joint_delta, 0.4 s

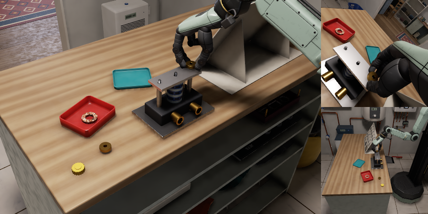R joints 8 6 107 8 -78 -12, 602 -26 147, -1 1 -100, 100 8 -1, 19, tips 19 37 148, 31 76 150, 8 75 149, -13 50 69. Torso joints 834. Camera 208 685 628, 45 -64 -62, -81 -58 2

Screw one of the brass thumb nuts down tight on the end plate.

R410495507265478863485t502520494i498490497m500491496r500502498
